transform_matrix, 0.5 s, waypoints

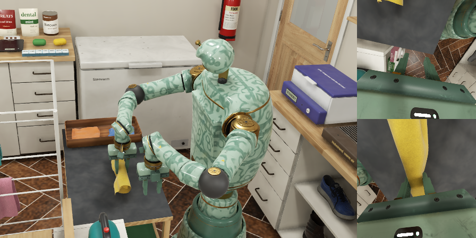R 471 -1 64, 0 0 -100, 100 -1 0, 29. L 394 216 123, -1 -1 -100, -100 -1 1, 40. Base. Camera 712 1371 1132, -28 -82 -50, -96 28 8
right matrix: 0.008 1.000 0.005 0.471 1.000 -0.008 0.002 -0.001 0.002 0.005 -1.000 0.064; gripper: 0.029
left matrix: 0.008 -1.000 -0.012 0.394 -1.000 -0.008 -0.006 0.216 0.006 0.013 -1.000 0.123; gripper: 0.040
base: 0.000 0.000 0.000

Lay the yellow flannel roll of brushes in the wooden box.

right matrix: -0.401 0.914 -0.055 0.482 0.916 0.400 -0.034 -0.073 -0.009 -0.064 -0.998 0.116; gripper: 0.019
